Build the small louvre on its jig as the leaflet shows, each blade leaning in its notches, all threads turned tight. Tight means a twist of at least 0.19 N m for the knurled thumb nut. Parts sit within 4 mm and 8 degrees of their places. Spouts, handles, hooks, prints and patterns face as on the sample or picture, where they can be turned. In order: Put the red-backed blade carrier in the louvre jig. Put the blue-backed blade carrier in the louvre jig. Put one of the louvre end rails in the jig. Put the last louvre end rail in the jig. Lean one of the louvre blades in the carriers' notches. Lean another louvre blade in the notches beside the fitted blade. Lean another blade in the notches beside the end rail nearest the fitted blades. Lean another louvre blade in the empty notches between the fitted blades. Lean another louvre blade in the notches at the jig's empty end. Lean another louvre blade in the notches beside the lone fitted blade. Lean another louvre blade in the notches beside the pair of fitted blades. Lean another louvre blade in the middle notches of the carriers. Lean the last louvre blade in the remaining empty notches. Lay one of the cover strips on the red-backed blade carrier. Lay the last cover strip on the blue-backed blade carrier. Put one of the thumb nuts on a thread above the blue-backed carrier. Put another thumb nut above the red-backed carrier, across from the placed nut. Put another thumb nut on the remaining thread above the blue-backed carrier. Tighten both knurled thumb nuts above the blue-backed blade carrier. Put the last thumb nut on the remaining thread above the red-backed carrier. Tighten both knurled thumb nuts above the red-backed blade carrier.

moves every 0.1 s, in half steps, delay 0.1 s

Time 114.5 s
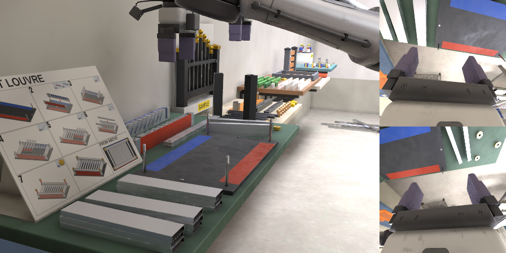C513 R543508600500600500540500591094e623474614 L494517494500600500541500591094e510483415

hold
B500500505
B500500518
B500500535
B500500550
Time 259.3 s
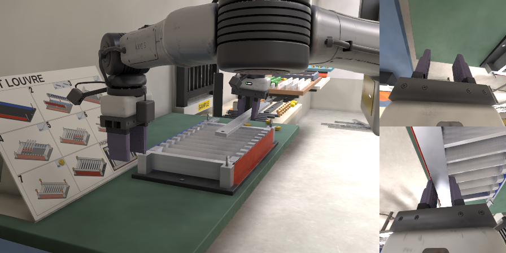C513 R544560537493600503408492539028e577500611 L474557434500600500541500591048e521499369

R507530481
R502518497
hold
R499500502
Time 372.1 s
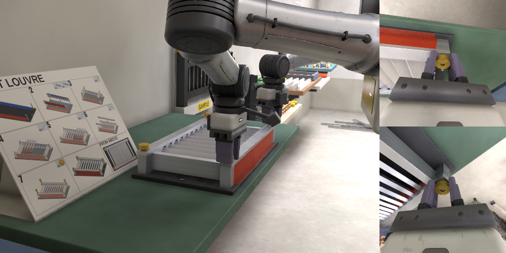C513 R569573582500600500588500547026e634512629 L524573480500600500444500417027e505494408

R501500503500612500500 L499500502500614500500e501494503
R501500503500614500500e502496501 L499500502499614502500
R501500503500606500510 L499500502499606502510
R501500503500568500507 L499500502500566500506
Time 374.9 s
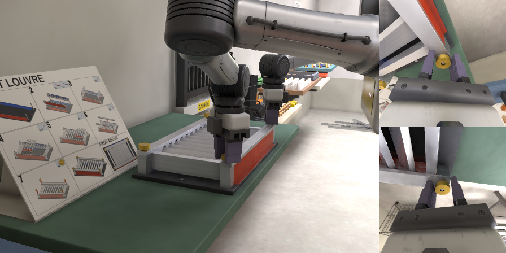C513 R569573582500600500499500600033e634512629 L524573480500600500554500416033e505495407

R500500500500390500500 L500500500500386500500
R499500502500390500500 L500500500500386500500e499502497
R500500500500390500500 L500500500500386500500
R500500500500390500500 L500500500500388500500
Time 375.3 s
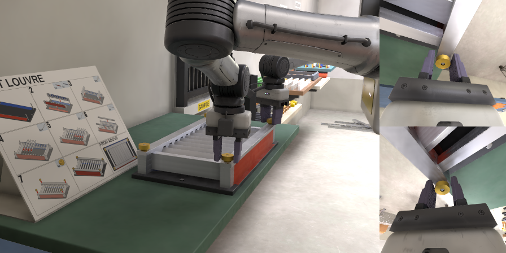C513 R569573582500600500427500568033e634511629 L524573480500600500599500483033e505496407

R500500500500390500500 L500500500500388500500e499506497
R500500500500390500500 L500500500500386500500
R500500500502390501500 L500500500500386500500e500504500
R500500500502390501500 L500500500500386500500
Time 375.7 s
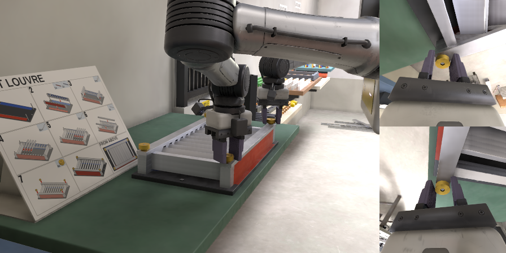C513 R569573582500600500400500494033e634511629 L524573480500600500579500561033e504498406

R500500500500390500500 L500500500500388500500
R500500500500390500500e500494500 L500500500500388500500e499506497
R500500500500390500500 L500502500500394500500
R500500500500390500500 L500500500502432501500
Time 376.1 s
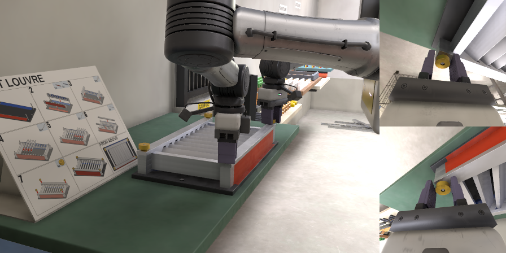C513 R569573582499600501435500424033e634511629 L524573480500600500509500600033e504499406

R500500500500396500500 L500500500500474500500
R500500500500434500500 L500498500500496500500
hold
hold
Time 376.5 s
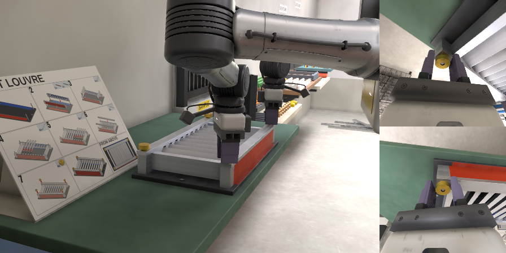C513 R569573582499600500488500401033e634511629 L524573480500600500488500599033e504500406

R500500500500500500482 L500500500500500500482
hold
hold
hold
hold
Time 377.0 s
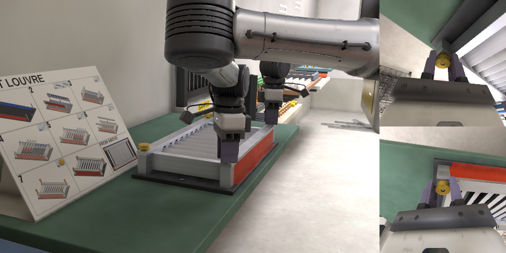C513 R569573582499600500489500401027e634511629 L524573480500600500488500599027e504500406

hold
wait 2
R501500503500546500500 L501500503500546500500e500492504
R501500503500590500500 L501500503500592500500
R501500503500608500500 L502500501500612500500
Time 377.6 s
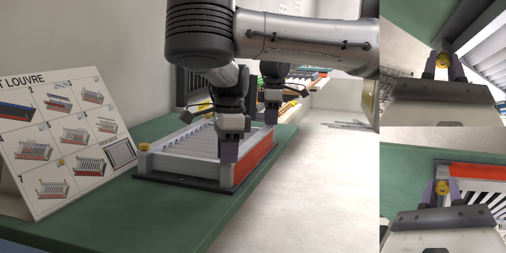C513 R569573582499600500477500403026e634511629 L524573480500600500500500600027e504499406

R501500503500610500500 L502500501500614500500e501492505
R501500503500610500500e497498501 L502500501500614500500
R501500503500610500500 L502500501500614500500
R501500503500610500500 L500500500500614500500
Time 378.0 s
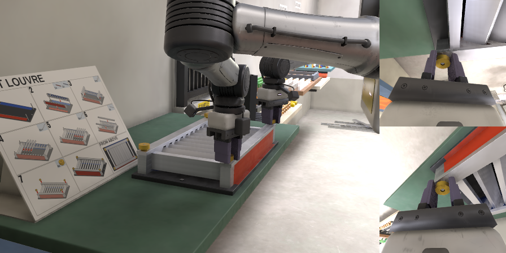C513 R569573582500600501414500449026e634511629 L524573480500600500574500568027e504498407

R501500503500610500500 L500500500500614500500e501492505
R499500502500610500500 L500500500500614500500
R499500502500610500500 L500500500500614500500
R499500502500610500500 L500500500500612500500e501494505
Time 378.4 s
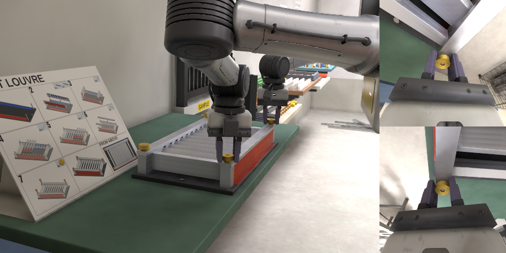C513 R569573582500600501403500526026e634512629 L524573480500600500600500491027e505496407

R499500502500610500500 L500500500500612500500
R499500502500610500500e500496500 L500500500500614500500e500500500
R499500502500612500500 L499500502500614500500e501496503
R499500502500610500500 L499500502500614500500
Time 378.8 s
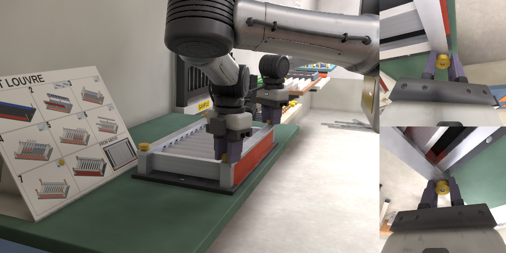C513 R569573582501600500452500587026e634512629 L524573480500600500561500421027e505496407

R499500502500610500500 L499500502500614500500e501490505
R499500502500610500500 L499500502500614500500
R499500502500610500500e502498501 L499500502500612500500
R499500502500610500500 L499500502500612500500
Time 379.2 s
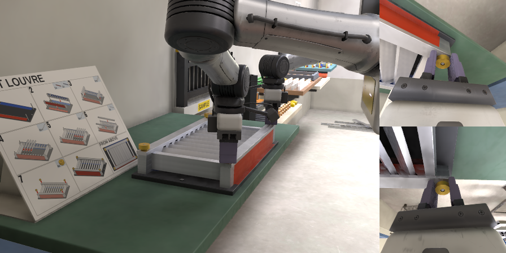C513 R569573582501600500530500596026e634512629 L524573480500600500482500402027e505494408

R499500502500610500500 L499500502500614500500e501492503
R499500502500610500500 L499500502500614500500
R501500503500610500500e499498502 L499500502500614500500e500492504
R501500503500610500500 L499500502500614500500
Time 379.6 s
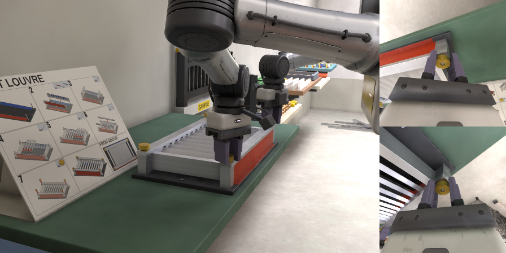C513 R569573582500600499589500545026e635513629 L524573480500600500415500447027e505493408

R501500503500610500500 L499500502500606500500
R501500503500610500500 L499500502500566500500
R501500503500602500510 L501500503500526500510
R501500503500566500507 L501500503500504500507
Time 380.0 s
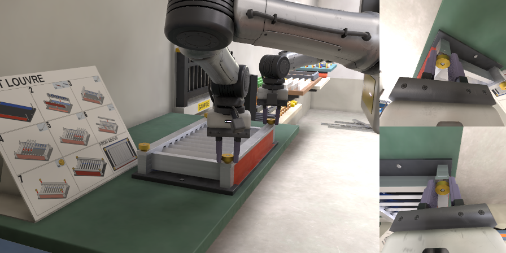C513 R569573582500600499594500467026e635513629 L524573480500600500401500513027e505493409

hold
R501500503500504500500
hold
hold
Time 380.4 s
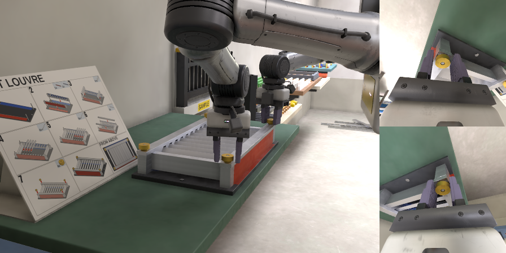C513 R569573582499600499580500440033e635513629 L524573480500600500401500515037e505493409

hold
hold
hold
hold
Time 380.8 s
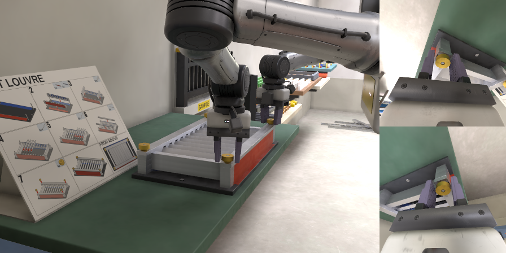C513 R569573582499600499580500441033e635513629 L524573480500600500401500515034e505493409

R500500500500456500500 L500500500500456500500e500496500
R500500500500410500500 L498500499500410500500
R500500500500392500500e496496500 L498500499500390500500
R500500500500392500500 L500502500500390500500
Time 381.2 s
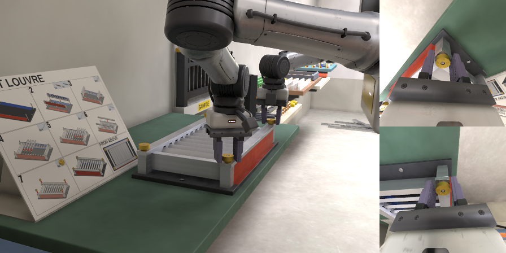C513 R569573582500600499598500478033e635513629 L524573480500600500404500474034e505493409

R500500500500390500500 L502500501500390500500e500502500
R500500500500390500500 L502500501500390500500
R500500500500390500500 L500500500500390500500
R500500500500390500500e496494500 L500500500500390500500e499504497
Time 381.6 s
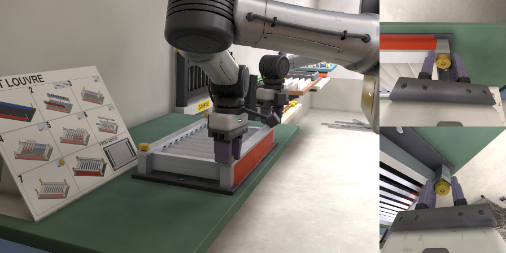C513 R569573582500600499584500555033e635513629 L524573480500600500452500412034e505494408

R500500500500390500500 L500500500500388500500
R500498500500390500500 L500500500500388500500
R500500500500390500500 L500500500500390500500e500504500
R500500500500392500500 L500500500500390500500
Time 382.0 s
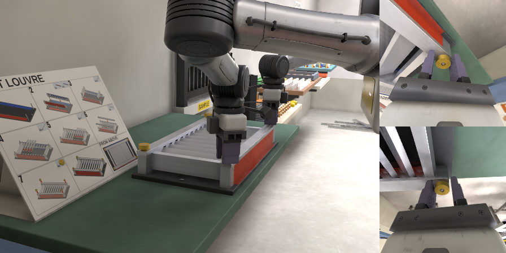C513 R569573582501600500518500598033e634512629 L524573481500600500531500405034e505495407

R500500500500392500500 L500500500500390500500
R500500500500390500500 L500500500500388500500e500504500
R500500500500390500500 L500500500500388500500
R500500500500390500500e499494502 L500500500500390500500
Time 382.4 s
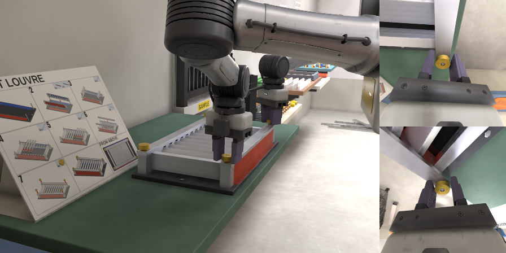C513 R569573582501600500442500582033e634512629 L524573481500600500590500457034e505496407

R500500500500390500500 L500500500500390500500
R500500500500390500500 L500500500500390500500e500504500
R500500500500390500500 L500500500500388500500
R500500500500390500500 L500500500500388500500
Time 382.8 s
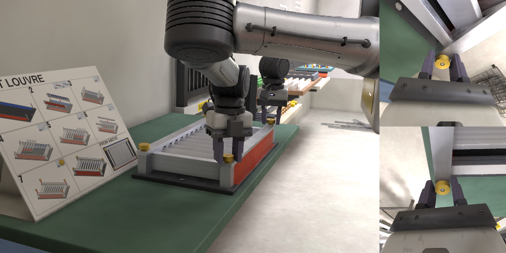C513 R569573582500600501401500515033e634512629 L524573481500600500593500536034e504497407

R500500500500390500500e501494498 L500500500501390498500e500504496
R500500500500390500500 L500500500501390498500
R500500500500392500500 L500500500500390500500
R500500500500392500500 L500500500500390500500e500506500
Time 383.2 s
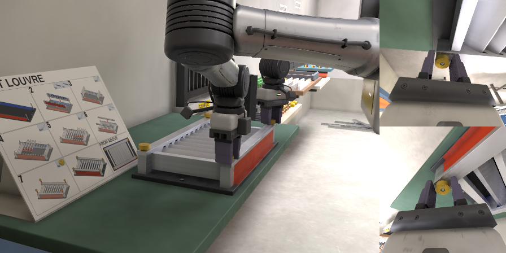C513 R569573582500600501421500439033e634511629 L524573480500600500539500592034e504499406

R500500500500390500500 L500500500500390500500
R500500500500390500500 L500500500500388500500
R500500500500390500500 L500500500500388500500e499508497
R500500500500398500500 L500500500500396500500
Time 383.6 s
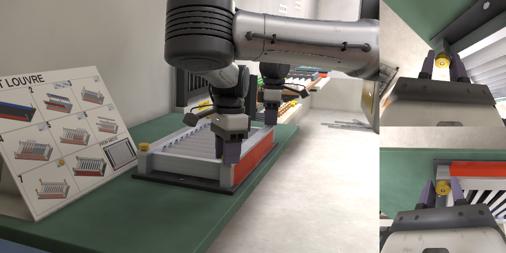C513 R569573582499600500488500401033e634511629 L524573481500600500460500591034e504500406

R500500500500434500500 L500500500500434500500
hold
hold
R500500500500500500482 L500500500500500500482
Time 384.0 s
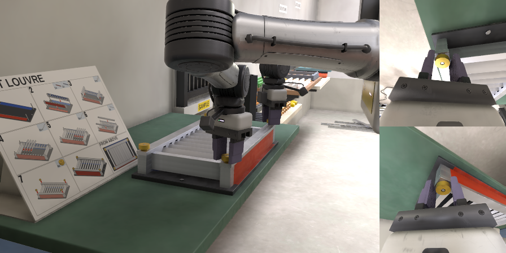C513 R569573582499600500527500404033e634511629 L524573481500600500428500569034e504501405

hold
hold
hold
hold
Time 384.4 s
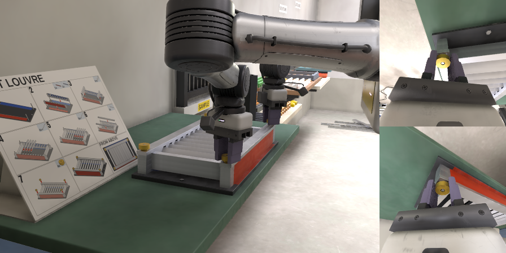C513 R569573582499600500527500404026e634511629 L524573480500600500427500569026e504501405

hold
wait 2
R499500502500542500500 L499500502500544500500e500492500
R499500502500584500500e501496503 L499500502500586500500
R499500502500600500500 L499500502500604500500
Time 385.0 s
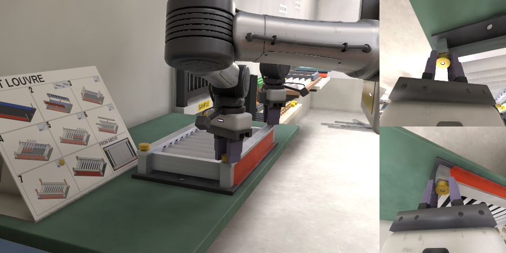C513 R569573582499600500507500400025e634511629 L524573480500600500443500582025e504501406

R499500502500602500500 L499500502500604500500
R499500502500602500500 L499500502500604500500e500492500
R499500502500602500500 L499500502500606500500
R499500502500602500500 L499500502500606500500
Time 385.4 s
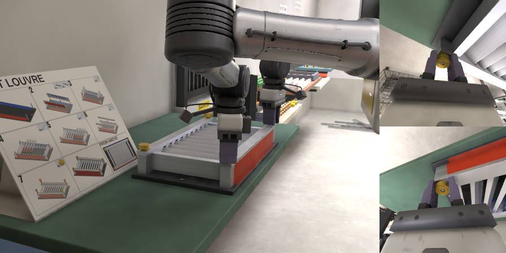C513 R569573582500600501438500422025e634511629 L524573480500600500516500599025e504499406

R499500502500602500500e500496500 L499500502500606500500e500492500
R501500503500602500500 L499500502500604500500
R501500503500602500500 L499500502500604500500
R501500503500602500500 L499500502500606500500e501492503
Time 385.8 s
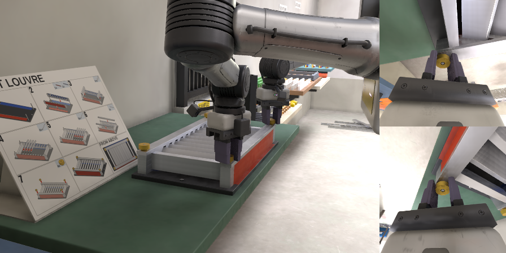C513 R569573582500600501401500485025e634511629 L524573480500600500580500560025e504498406

R501500503500602500500 L498500503500606500500
R501500503500602500500 L499500502500606500500
R501500503500602500500e500496500 L501500503500604500500e500492507
R501500503500602500500 L501500503500604500500
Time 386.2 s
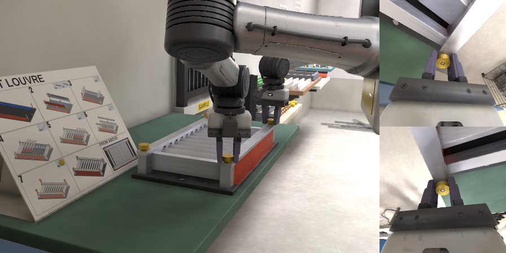C513 R569573582500600500417500556025e634512629 L524573480500600500599500487025e505497407

R501500503500602500500 L501500503500606500500
R501500503500602500500 L501500503500606500500e501492503
R501500503500602500500 L501500503500606500500
R501500503500602500500 L501500503500604500500
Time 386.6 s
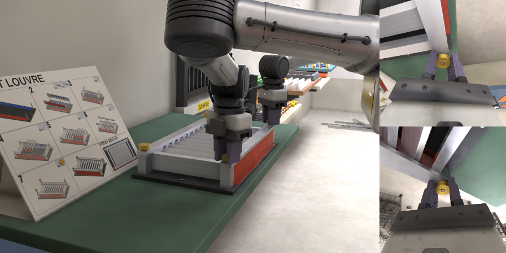C513 R569573582501600500477500597025e634512629 L524573480500600500562500422025e505496407

R501500503500602500500 L501500503500604500500e500494507
R501500503500602500500 L501500503500604500500
R501500503500602500500 L502500501500606500500
R502500501500602500500 L502500501500606500500e501494503
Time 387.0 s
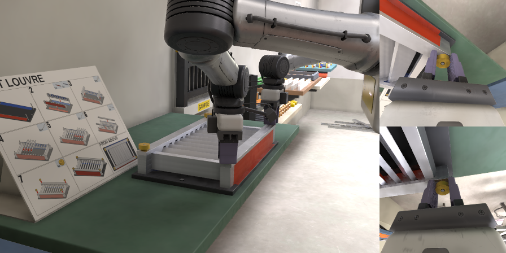C513 R569573582500600499549500587025e634512629 L524573480500600500491500400025e505494408

R502500501500596500500 L502500501500600500500
R502500501500564500500 L502500501500566500500
hold
hold
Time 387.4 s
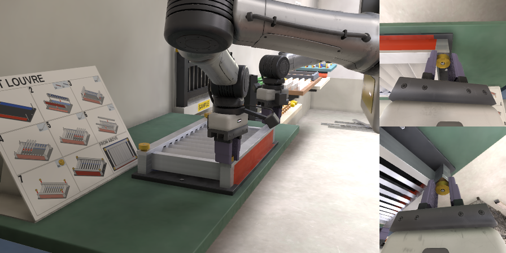C513 R569573582500600499586500551025e635513629 L524573480500600500441500419026e505494408

L502500501500508500500
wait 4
R502500501501506498510 L502500501500506500510
R502500501501504498508 L502500501500506500508
hold
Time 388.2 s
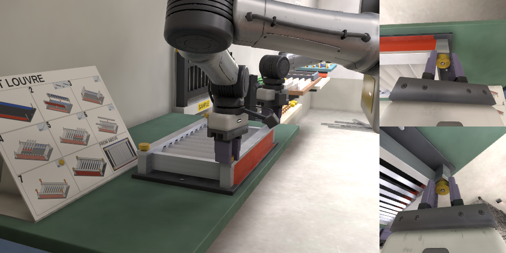C513 R569573582500600500586500550025e635513629 L524573480500600500440500420025e505494408

hold
hold
R497500501500502500500
R498488499e499490502 L498490499
